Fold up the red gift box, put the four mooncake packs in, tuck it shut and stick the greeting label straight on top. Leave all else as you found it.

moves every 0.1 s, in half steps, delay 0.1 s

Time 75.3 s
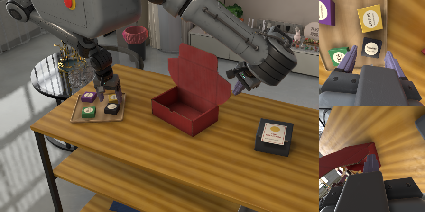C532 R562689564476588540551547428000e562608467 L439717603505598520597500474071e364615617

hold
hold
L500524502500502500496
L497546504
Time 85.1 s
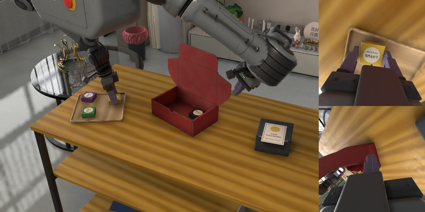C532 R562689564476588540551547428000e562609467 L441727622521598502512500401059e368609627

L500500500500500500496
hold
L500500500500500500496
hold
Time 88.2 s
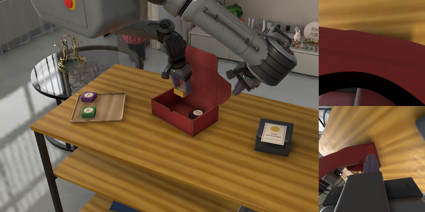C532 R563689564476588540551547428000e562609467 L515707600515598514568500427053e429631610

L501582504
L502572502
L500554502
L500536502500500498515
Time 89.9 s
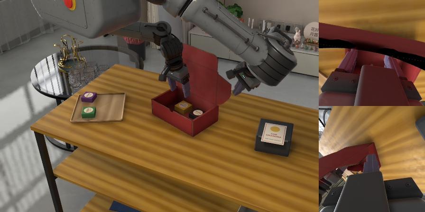C532 R563689564476588540551547428000e562609467 L511707600516598514568499427068e426631611

L396498520e409494528
L396502520
L399504516500502500500
L399504512500504500503
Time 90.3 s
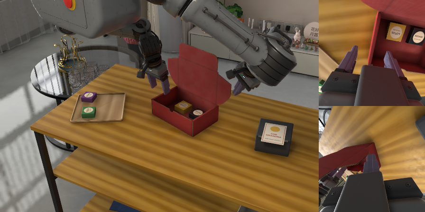C532 R562689564476588540551547428000e562609467 L489706605516598514568500427068e406631616

L398506506500514502500
L400508496500522502500
L398508490500528500500
L399510486500532500500
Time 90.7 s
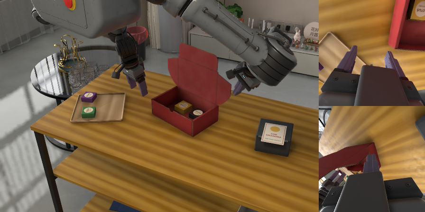C532 R563689564476588540551547428000e562609467 L467708605517598513558501419071e385622623

L399510486500532500500
L401510486500532500500
L399510484500532500500
L399510484498532498500
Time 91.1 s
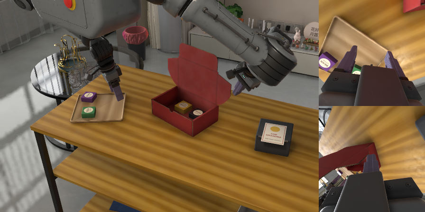C532 R562689564476588540551547428000e562609467 L444710602519598508536501407071e368608628

L399510486498534498500
L401512488500532500500
L417524488502526500500
L437536489500520500500
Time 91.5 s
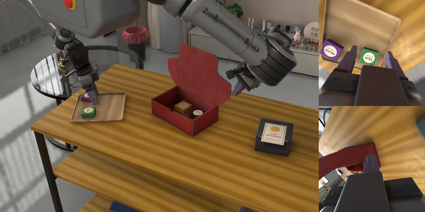C532 R562689564476588540551547428000e562609467 L422712599521598503513500401071e356595628

L467526493500512500500e500500500
L490508501
hold
L500500500
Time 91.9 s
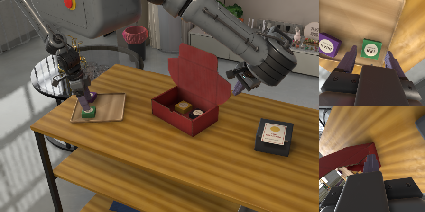C532 R563689564476588540551547428000e562609467 L415717598521598501505500400071e355593628

L500504500500500500496
L500524500500502500500
L498544500500504500500
L500546498
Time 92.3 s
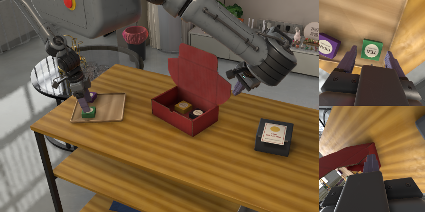C532 R562689564476588540551547428000e562609467 L415721598521598501504500400071e355595627

L500536500
L500520500500500502496
hold
L500498500500500500496
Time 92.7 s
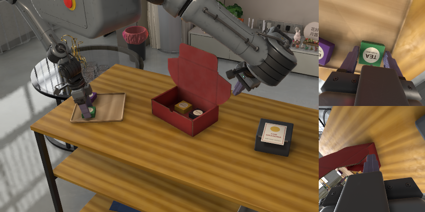C532 R562689564476588540551547428000e562609467 L415727598520598501504500400063e357601625

hold
L498500500500500500496
hold
L500500500500500500496
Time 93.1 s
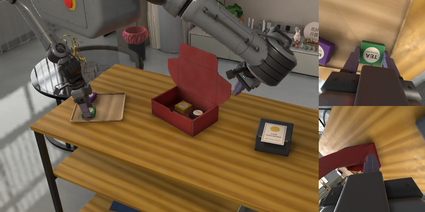C532 R563689564476588540551547428000e562609467 L415727598520598501504500400055e357600625

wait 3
L500500500500500500496
hold
hold
L506458503500498500500
L520422505500494500500
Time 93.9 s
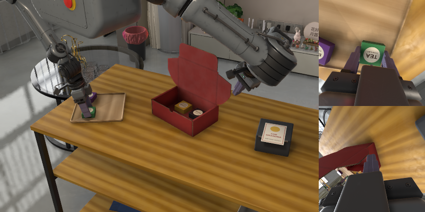C532 R563689564476588540551547428000e562609467 L415726598520598501504500400053e357600625

L550434515500484500500
L584462520500476500500
L604478523500470500500
L606482525500468500500
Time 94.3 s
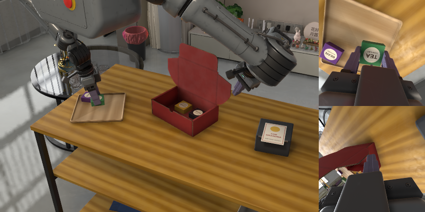C532 R562689564476588540551547428000e562609467 L429713601520598504518500402053e357596628

L603484527500468500500e558550506
L603484527500468500500e566552505
L605482527500468500500
L604484525500468500500
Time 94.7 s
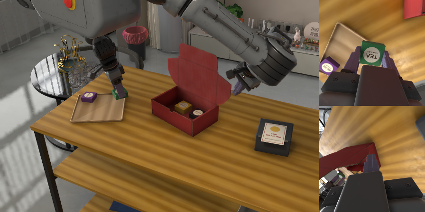C532 R563689564476588540551547428000e562609467 L452709607519598509542500409053e370608629

L604484525500468500500
L602484520500468500500
L600486508500472502500e596548479
L592490489500480502500e596542475
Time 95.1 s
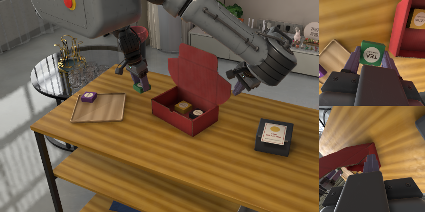C532 R562689564476588540551547428000e562609467 L475706612516598513562500422053e388620626

L584494459500488500500e588540466
L576498432e581536457
L574502419e579530453
L574502419e578524450
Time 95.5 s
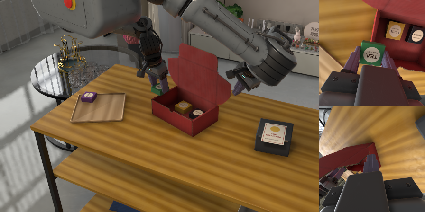C532 R562689564476588540551547428000e562609467 L494705601515598514568500427053e408629618

L574502421e578520448
L572502419e578512448
L572502417e578504448
L569500425e571498453
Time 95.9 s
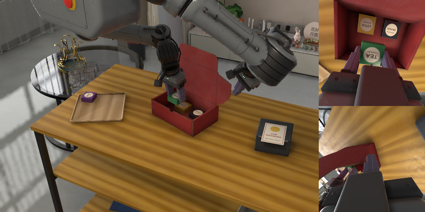C532 R562689564476588540551547428000e562609467 L510706583515598514568500427053e426634607

L541500455
L512500486
hold
hold
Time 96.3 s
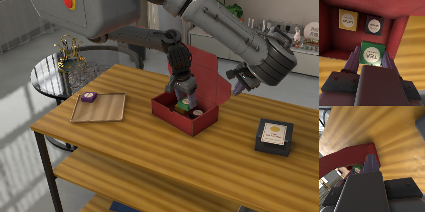C532 R562689564476588540551547428000e562609467 L518706574515598514568500427053e436633600

hold
hold
L500540502
L502578502
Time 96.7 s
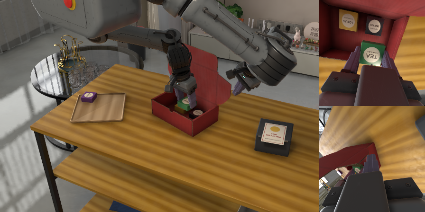C532 R562689564476588540551547428000e562609467 L518707574515598514568500427053e436633600

L501584504
L502572502
L500554502
L500536500500500500514e515496496
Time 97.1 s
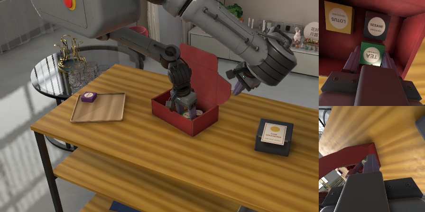C532 R563689564476588540551547428000e562609467 L518724575515598514568500427053e439631601

L500518500
hold
hold
hold
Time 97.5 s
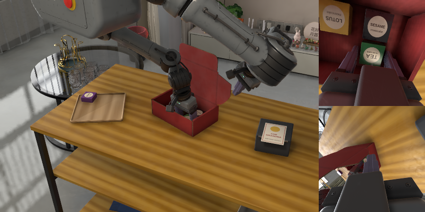C532 R562689564476588540551547428000e562609467 L518728575515598514568500427067e441631601

hold
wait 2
L497454495
L493408495
L486402502e465510507
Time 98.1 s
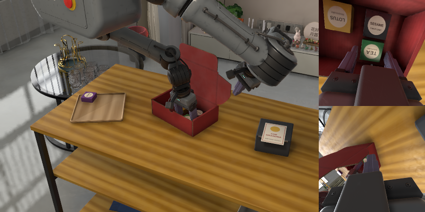C532 R563689564476588540551547428000e562609467 L518720574515598514568500427067e440631602

L474420513
L449452533
L422484552
L407500562e412496548
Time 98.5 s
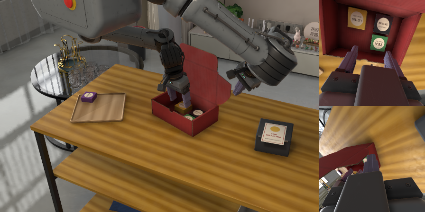C532 R563689564476588540551547428000e562609467 L509706579515598514568500427067e429634603

L407502562
L411502562
L409502558
L407502558e410460552
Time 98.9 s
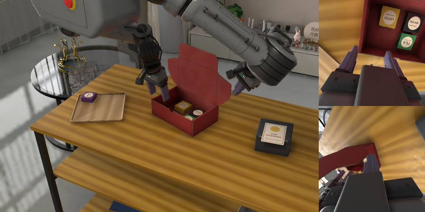C532 R563689564476588540551547428000e562609467 L488706593515598514568500427067e409632614

L407504558500496500503e412452550
L406504553500488500500e412452538
L401508545500482500500e412450526
L401510543500478500500e414446520
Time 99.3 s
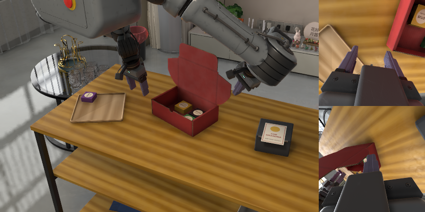C532 R562689564476588540551547428000e562609467 L467707605514598515573500431067e389622624

L401510543500474500500e419442517
L399508542500474500500
L399508542500474500500
L399510542500474500500
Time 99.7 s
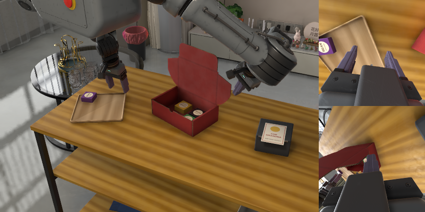C532 R563689564476588540551547428000e562609467 L445709615511598518585500447070e371609628

L399510542500474500500
L399508540500474500500
L401512541500476500500
L414526534500480500500
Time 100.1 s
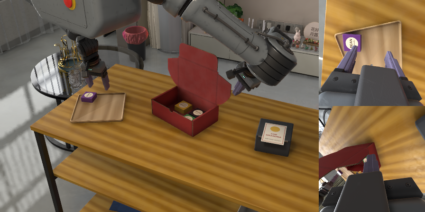C532 R562689564476588540551547428000e562609467 L422711624507598519594500465070e358596629

L436536527500484500500
L466524513502490500500
L489508505
L500500500500500500500
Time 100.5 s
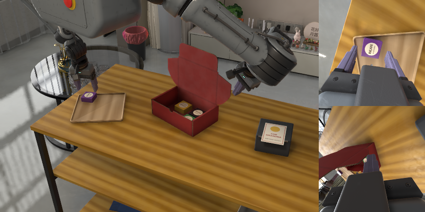C532 R562689564476588540551547428000e562609467 L410717629505598520597500475070e354591629

hold
L502504500500500500496
L502524500500502500500
L502544500500504500500e515530496
L502546500
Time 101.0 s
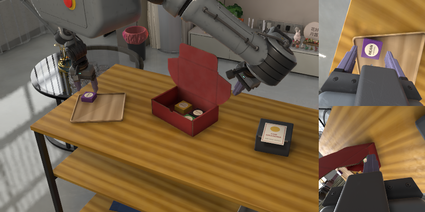C532 R562689564476588540551547428000e562609467 L410719629505598520597500474070e355593628

L502536500500502500496
L500520500
L498504500500500500496
hold
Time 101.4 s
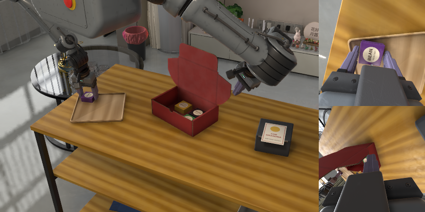C532 R563689564476588540551547428000e562609467 L411727629506598520596500472062e357598627

L500500500500500500496
hold
L500500500500500500496
hold
L500500500500500500496
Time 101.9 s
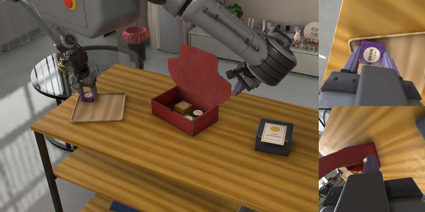C532 R562689564476588540551547428000e562609467 L411727629506598520596500472054e357598627

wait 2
L506460499500500500506
L517424496500504500500
L546434492500510500500
L579462483500516500500
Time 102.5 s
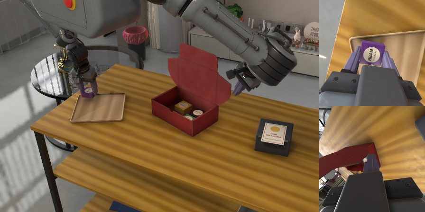C532 R562689564476588540551547428000e562609467 L412718629506598520596500471053e355593629

L600478478500520500500
L604484478500522500500
L602486480500524500500
L602486478498524500500e560550504
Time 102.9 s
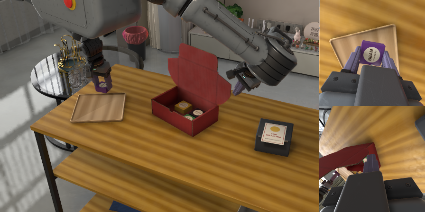C532 R563689564476588540551547428000e562609467 L432712625509598519591500458053e362600629

L602484478498522500500e568550505
L602484480500520500500e571552500
L602484478500522500500e577550497
L602484476500522500500e584544494
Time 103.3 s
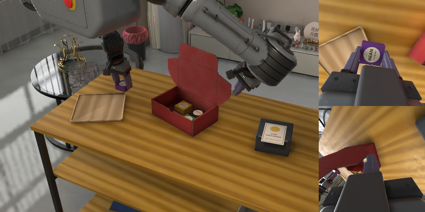C532 R562689564476588540551547428000e562609467 L455709620512598517582500442053e376612630

L600484476500522500500e586540492
L597486471500520500500e588536488
L591492458500514500500e588536480
L582496445500508500500e583534471
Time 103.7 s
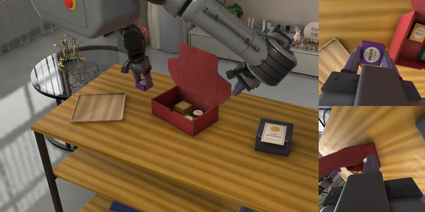C532 R562689564476588540551547428000e562609467 L477705614515598514571500429053e395621628

L574500432e580534463
L569502425e577532456
L570502421e576528450
L565502426e569520451
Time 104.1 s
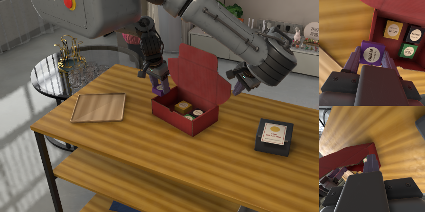C532 R562689564476588540551547428000e562609467 L495705600515598514568500427053e413628620

L539502455
L512500488
hold
hold
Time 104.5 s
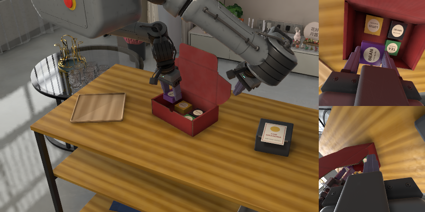C532 R563689564476588540551547428000e562609467 L504705589515598514568500427053e423631613

L502540500
L502580502
L499586506
L501572506500502498500e515494506
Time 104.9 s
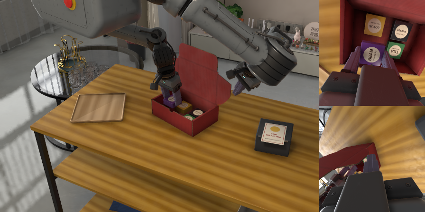C532 R563689564476588540551547428000e562609467 L504714589515598514568500427053e424630614

L502554502e516496502
L500536502500500500515
L498518500
L500506498
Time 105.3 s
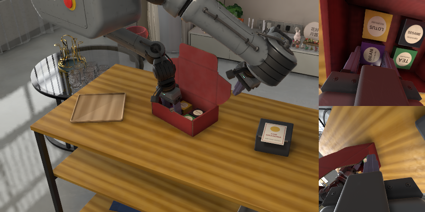C532 R562689564476588540551547428000e562609467 L504727590515598514568500427053e427630614

hold
hold
hold
hold
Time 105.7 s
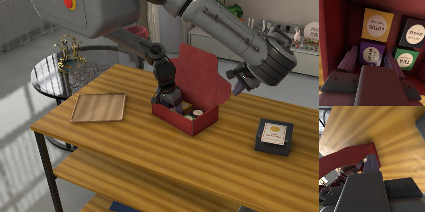C532 R563689564476588540551547428000e562609467 L504727590515598514568500427068e427630613

hold
L496454497
L494410497500500500460
L491400505498500498460e471500508
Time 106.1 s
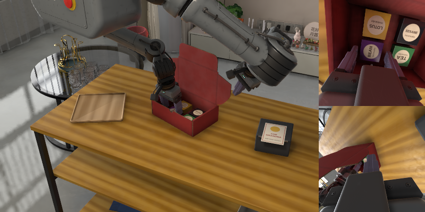C532 R563689564476588540551547428000e562609467 L504720590515598514568500427068e425630614

L486412516494498497460e470498510
L476436545489498494500
L464458572481496491460
L454468586479494489461
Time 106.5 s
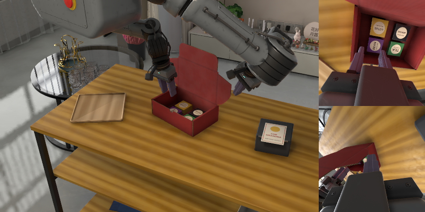C532 R563689564476588540551547428000e562609467 L500704596519598507569492428032e417629618

L456472587477496489500
L458472583477496489500
L462470584477496489500
L478470582475496488500
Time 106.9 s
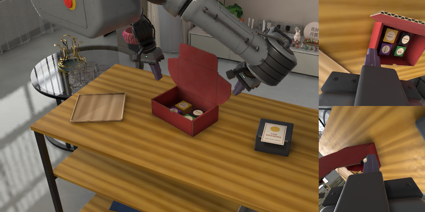C532 R563689564476588540551547428000e562609467 L490697615527596492570474433000e399621628

L503470579475496488500
L536472574476496486500
L554474562477496489500
L539482536487498494500
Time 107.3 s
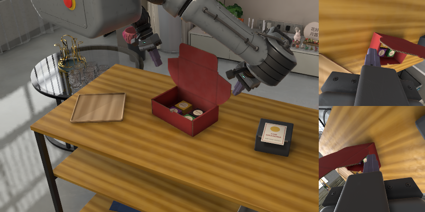C532 R562689564476588540551547428000e562609467 L493691633537590475569456442000e396615633

hold
L498502498
L500502498500500500500
hold
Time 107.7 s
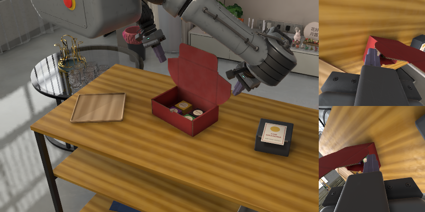C532 R562689564476588540551547428000e562609467 L496689635538588472568453444000e401615635

L500500500
R498500502 L500500500
R493500509 L507500495
R488498516 L514500488
